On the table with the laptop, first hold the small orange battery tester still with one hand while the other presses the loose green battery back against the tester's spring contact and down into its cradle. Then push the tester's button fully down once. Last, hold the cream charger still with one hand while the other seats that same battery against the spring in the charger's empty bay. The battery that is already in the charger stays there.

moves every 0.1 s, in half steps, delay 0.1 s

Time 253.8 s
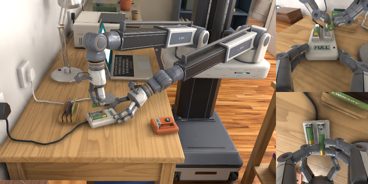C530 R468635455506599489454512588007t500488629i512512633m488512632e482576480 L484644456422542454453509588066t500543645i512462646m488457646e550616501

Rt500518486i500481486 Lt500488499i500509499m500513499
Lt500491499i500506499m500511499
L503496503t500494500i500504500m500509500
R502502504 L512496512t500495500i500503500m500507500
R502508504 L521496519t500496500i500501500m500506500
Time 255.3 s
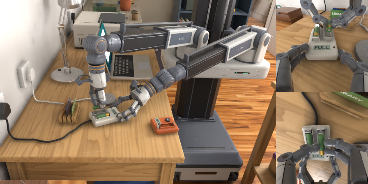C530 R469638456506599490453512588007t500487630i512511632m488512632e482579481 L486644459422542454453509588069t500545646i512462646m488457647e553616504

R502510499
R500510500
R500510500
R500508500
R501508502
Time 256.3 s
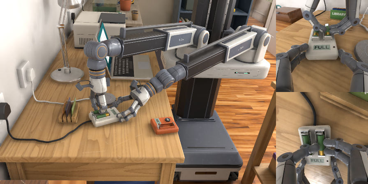C530 R469643456506599489453512587007t500486632i512510630m488510630e483583481 L486644459422542454453509588069t500545646i512462646m488457647e553616504

Rt500500499i500501501m500501501
Rt500498499i500503501m500503501
R503500501t500497499i500505501m500505501
Rt500496500i500505501m500505501
Ri500505501m500505501
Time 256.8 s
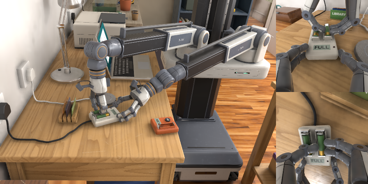C530 R469643456506599490453512587012t500483631i512513630m488513630e483583481 L486644459422542454453509588069t500545646i512462646m488457647e553616504

Rm500504502
Ri500504502m500504502
Ri500504502m500504502
R503498501
R503492503m500504503
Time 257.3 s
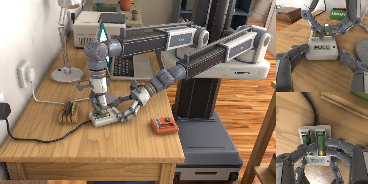C530 R469643456506599490453512587016t500482631i512515630m488515630e483583481 L486644459422542454453509588069t500545646i512462646m488457647e553616504

R502486504m500504503
R501476508i500501501m500502502
R500472511t500501499i500498499m500498499
R499484513t500502499m500497498
R497500514m500497498
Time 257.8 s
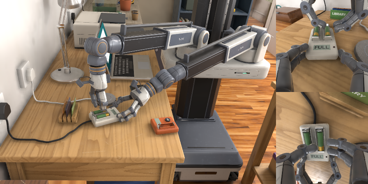C530 R469639457506599489453512587017t500482630i512517631m488517632e483580482 L486644459422542454453509588069t500545646i512462646m488457647e553616504

R498508510
R497510503i500499500
R497508497
R495506498
R497502499
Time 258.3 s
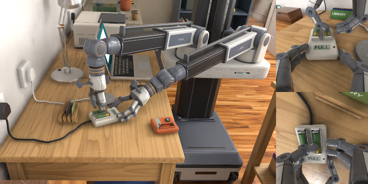C530 R468642458506599490453512587014t500484630i512515631m488515631e482582483 L486644459422542454453509588069t500545646i512462646m488457647e553616504

R500498500
R504486498
R507470495
R511454491
R512450488
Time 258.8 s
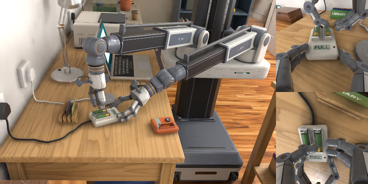C530 R469636457506599490453512587014t500484630i512515631m488515631e482579482 L486644459422542454453509588069t500545646i512462646m488457647e553616504

R508464492
hold
hold
hold
L490496493
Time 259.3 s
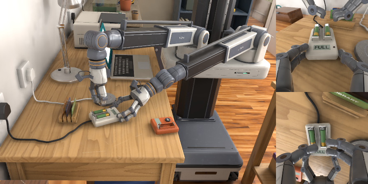C530 R469633456506599490453512587014t500484630i512515631m488515631e483575481 L486644459422542454453509588069t500545646i512462646m488457647e553616504

R503494501498500501500t500496500i500504500m500504500 L482496484t500499500m500503500
R507486501496500511500t500487500i500513500m500513500 L483496486m500501500
R512478501494500520500t500482503i500520505m500520505 Lt500501500i500499500m500499500
R516478502493500529500t500481510i500521514m500521514 Lt500502500i500497500m500498500
R518484501492502532500t500477515i500523514m500523514 L503494503t500504500i500496500m500496500
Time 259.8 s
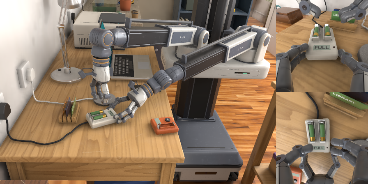C530 R471630456494599486452509587050t500467634i512534637m488534637e491573483 L484644456422542454453509588071t500546646i512461646m488455647e550616501

R520490500490502533500t500474511i500523509m500523509 L516478511t500505500i500495500m500495500
R522490499490502533500i500517503m500517503 L532460519t500512500i500481500m500489500
R520492500491502534500t500490501m500510501 L557446525m500489500
R520492500491502534500 L575448526
R522496499490502533500i500502500 L590460526
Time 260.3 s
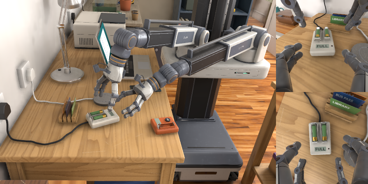C530 R474629455466592479452502587100t500441645i512557646m488558647e510576488 L494635461422542454453509588098t500558646i512443647m488443647e560608506

R522500499492502532500 L599476522i500499500
R522508499492502532500t500499500 L604486522
R520512500491502530500 L605488520
R516510502494500520500 L604488522
L603488520
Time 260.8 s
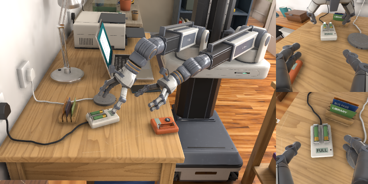C530 R479631455444579474453495588101t500440645i512558646m488558647e525585492 L519631466422542454453509588100t500559646i512442647m488442647e584605513

L603488520
L603488520
L593490518
R501496502 L579490516
L558492512
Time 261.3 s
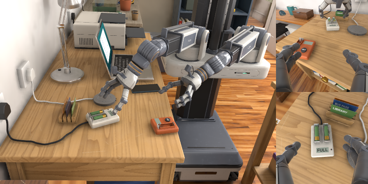C530 R479631455444579474453495588101t500440645i512558646m488558647e525585492 L543629471422542454453509588100t500559646i512442647m488442647e606603520

L541494508
L521496504
hold
hold
hold
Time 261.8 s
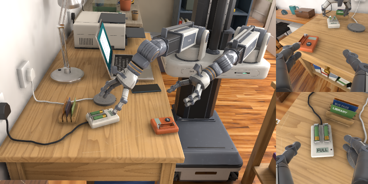C530 R479631455444579474453495588101t500440645i512558646m488558647e525585492 L548629472422542454453509588100t500559646i512442647m488442647e610602521

R495518498t500502500i500499500 L501498502
R488538497500498500500t500508501i500494501m500494501
R482552493t500504500i500496500m500496500
R481552491500498500500t500503500i500495500m500495500
R482546493t500501500i500497500m500497500
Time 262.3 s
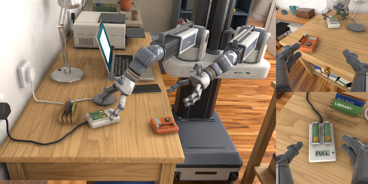C530 R475641453444579474452495588091t500445646i512554647m488554647e522593491 L548629472422542454453509588100t500559646i512442647m488442647e610602521

R485536496
R492518497t500501500i500497500m500497500
Rt500516500i500486500m500487500
Rt500501500i500499500m500499500
Rt500507500i500495500m500493500
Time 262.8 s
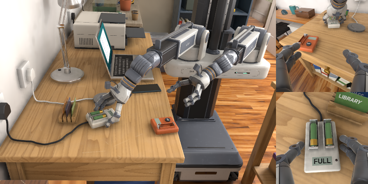C530 R473646453444579474452495587076t500454646i512545647m488548647e520597490 L548629472422542454453509588100t500559646i512442647m488442647e610602521

Rt500517498i500487499m500485499
Rt500533494i500474497m500474497
Rt500534492i500472495m500472496
Rt500533491i500470492m500472494
Rt500528494i500474494m500476496
